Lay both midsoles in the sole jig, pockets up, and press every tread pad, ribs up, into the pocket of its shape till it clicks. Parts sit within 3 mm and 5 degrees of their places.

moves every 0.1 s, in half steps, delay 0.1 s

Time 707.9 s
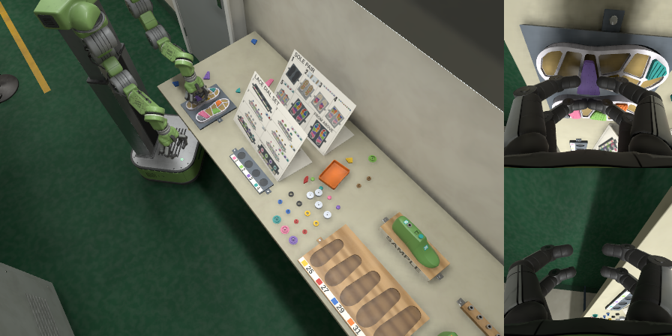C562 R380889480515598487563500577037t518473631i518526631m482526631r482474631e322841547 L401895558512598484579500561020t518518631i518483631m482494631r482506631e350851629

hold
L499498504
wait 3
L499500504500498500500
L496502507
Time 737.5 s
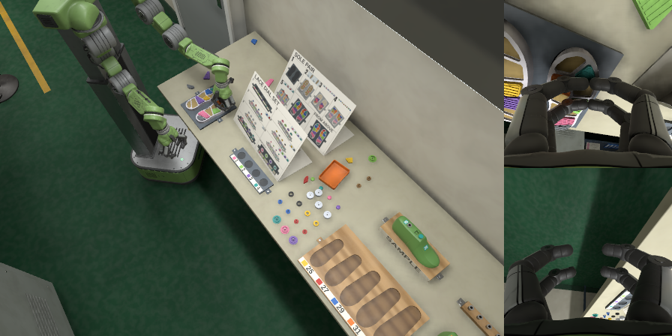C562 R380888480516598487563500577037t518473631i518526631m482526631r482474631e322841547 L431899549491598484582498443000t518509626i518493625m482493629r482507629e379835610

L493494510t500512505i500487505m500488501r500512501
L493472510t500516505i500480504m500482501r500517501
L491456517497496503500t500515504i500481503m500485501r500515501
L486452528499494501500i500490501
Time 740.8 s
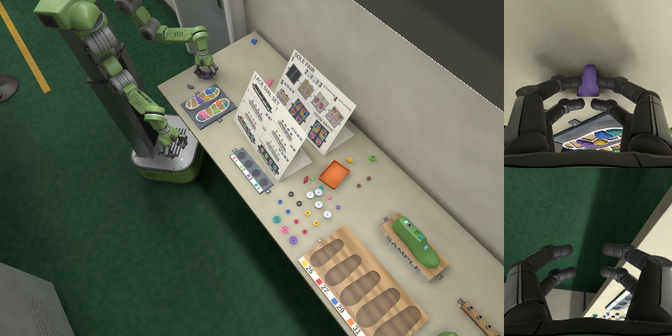C562 R380889480515598487563500577037t518473631i518526631m482526631r482474631e322841547 L406904606497598481599500485018t518519631i518485631m482490631r482511630e338855648

Lm500505500r500495500
Lt500497500i500501500m500501500r500499500
Lt500494499i500505499m500503498r500497498
Lt500495499i500502500m500503499r500497499
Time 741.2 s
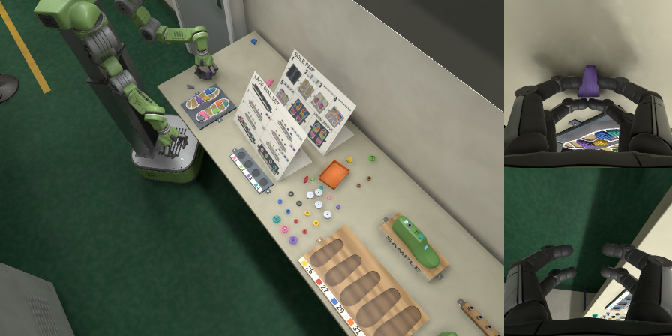C562 R380889480515598487563500577037t518473631i518526631m482526631r482474631e322841547 L406904605497598481599500485018t518519631i518485630m482493631r482507631e338855648

Li500503499m500503499r500497499
Lt500496498i500505497m500504498r500496498
hold
hold
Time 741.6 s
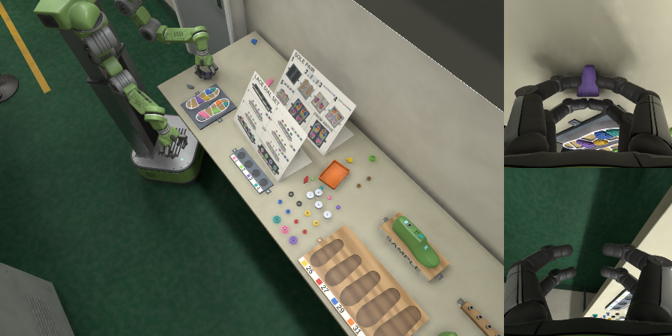C562 R380889480515598487563500577037t518473631i518526631m482526631r482474631e322841547 L406904605497598481599500485017t518517632i518484631m482494631r482506631e338855648

hold
L499490501
L497478500
L497460494500508500500
L496448484500518500500
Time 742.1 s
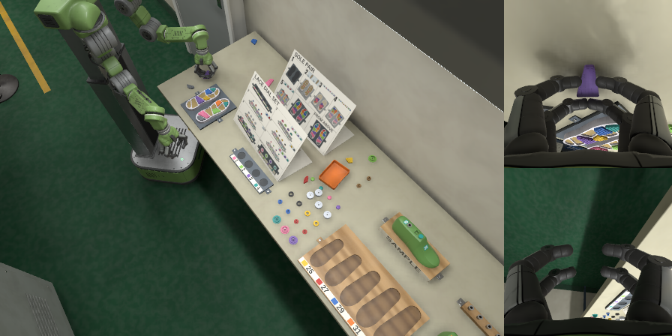C562 R380889480515598487563500577037t518473631i518526631m482526631r482474631e322841547 L405901605497598481599500484017t518517632i518484631m482494630r482506630e338854648

L498446466500536500500
L496456448500556500500
L495474435499572501500
L496488428499580501500
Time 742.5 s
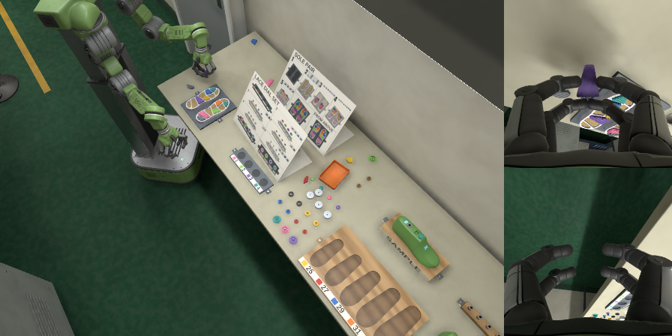C562 R380888480515598487563500577037t518473631i518526631m482526631r482474631e322841547 L405891597491598483588500453017t518517632i518484631m482494630r482506630e344850644

L498496426500584500500
L499498428500584500500
L501498429497586500500
L502498431497586500500
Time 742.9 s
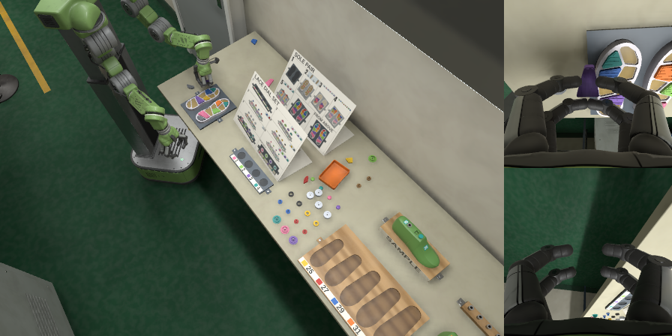C562 R380889480515598487563500577037t518473631i518526631m482526631r482474631e322841547 L404890581482598492544501410017t518517632i518484631m482494630r482506630e355844634

L505498431499586499500
L508498431499584499500
L509498432497584500500
L512498432497584500500
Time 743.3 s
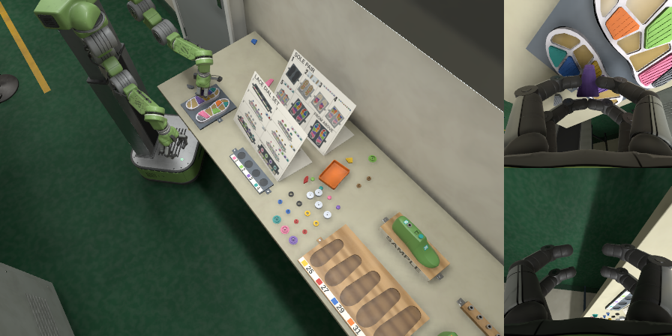C562 R380889480515598487563500577037t518473631i518526631m482526631r482474631e322841547 L406890566480598505482501402017t518517632i518484631m482494630r482506630e364836620

L515500432497584500500
L516500434499580499500
L515506444499570499500
Re501502499 L512512455497556500500e515466452
